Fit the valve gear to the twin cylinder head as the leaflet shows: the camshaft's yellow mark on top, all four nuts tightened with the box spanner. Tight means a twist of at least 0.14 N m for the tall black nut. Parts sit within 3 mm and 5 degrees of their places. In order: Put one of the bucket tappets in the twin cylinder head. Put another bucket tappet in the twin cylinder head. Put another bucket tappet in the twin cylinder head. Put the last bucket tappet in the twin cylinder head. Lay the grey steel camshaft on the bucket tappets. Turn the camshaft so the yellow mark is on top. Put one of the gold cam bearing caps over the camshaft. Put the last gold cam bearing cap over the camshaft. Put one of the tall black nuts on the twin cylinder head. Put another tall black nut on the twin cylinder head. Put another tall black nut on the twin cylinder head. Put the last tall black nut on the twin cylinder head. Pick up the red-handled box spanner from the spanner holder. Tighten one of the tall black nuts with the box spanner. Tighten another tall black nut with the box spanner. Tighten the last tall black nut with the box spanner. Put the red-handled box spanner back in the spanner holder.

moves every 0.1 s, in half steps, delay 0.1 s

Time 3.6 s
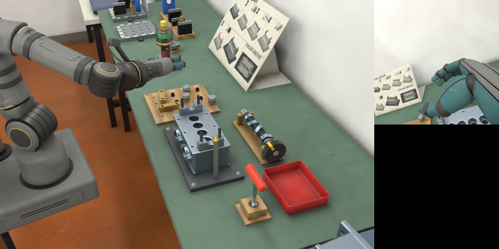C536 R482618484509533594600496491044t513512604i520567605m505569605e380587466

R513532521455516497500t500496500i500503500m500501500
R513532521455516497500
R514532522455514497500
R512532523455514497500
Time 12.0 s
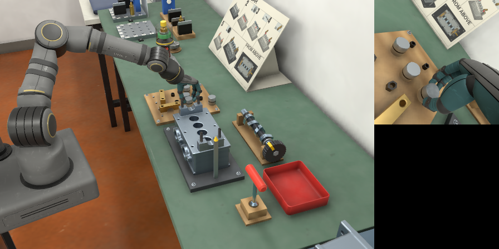C536 R494683544502600501588498547021t513522604i521556605m506555604e399614517

R505374450521506472500t502515496i498491497m499494498e454430441
R508378432521508467500
R513392410520508466500
R514410392518508464500e473428403
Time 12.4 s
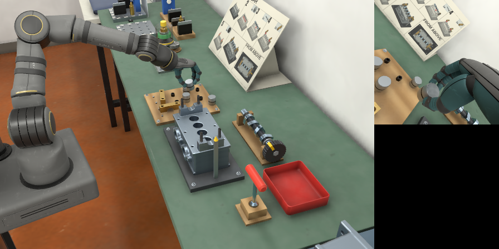C536 R496663537518598512588478543021t513522605i520556605m505555605e392604509

R516434376513510469500e480446415
R519454369507512475500e484470446
R524468365497512488500e500482463
R528480365488510507500e520486474
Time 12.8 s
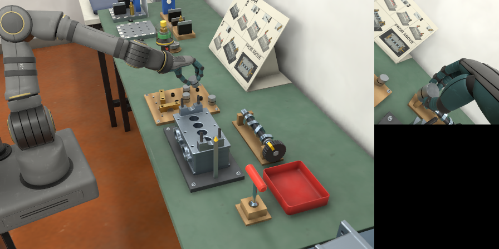C536 R499651517536592518585460535021t513522605i520556605m505555605e388594495

R529492362481510523500e541490483
R529508362481512532500e559496491
R528524363483512537500e575502493
R529540367486510538500e589506491
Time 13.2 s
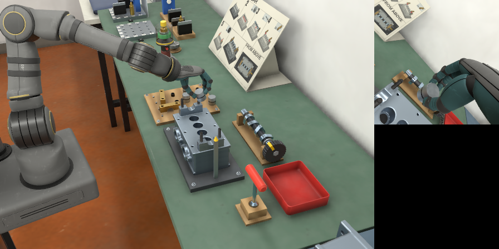C536 R503650494526596508590473533021t513522605i520556605m505555605e393592491

R526558381488508540500e598518502
R523578404491506536500e600530511
R514576436494506528500
R509552464
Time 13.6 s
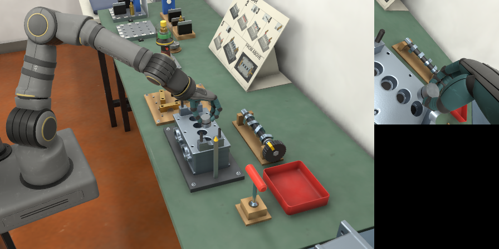C536 R507661475504600500595496531021t513522605i520556605m505555605e408594491

hold
hold
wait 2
R499506498
R497514497
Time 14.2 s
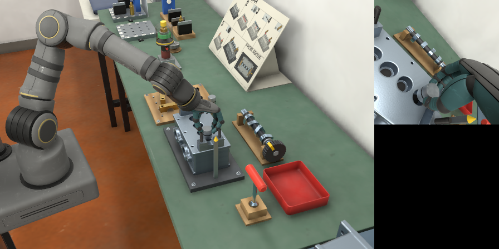C536 R507665472500600500596500529021t513522605i520556605m505555605e415597492

R497522497
R498524496
R499526498
R500526500
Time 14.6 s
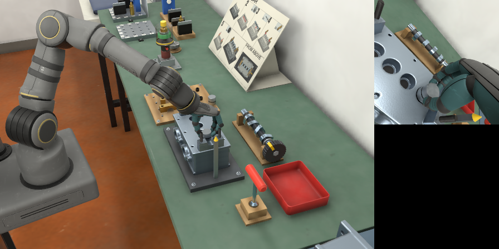C536 R507668472500600500596500529021t513522605i520556605m505555605e415597492

R500520500
hold
hold
hold
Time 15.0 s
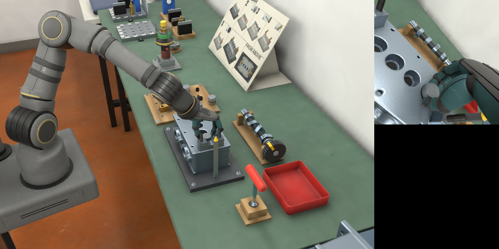C536 R507671472500600500596500529021t513522604i520556605m505555605e416597492

Rt500511497i499493498m500496499
Rt500504499i500498499m500499499
Rt500499500i500501500m500501500
Rt500499500i500501500m500501500
Rt500498500i500502500m500502500
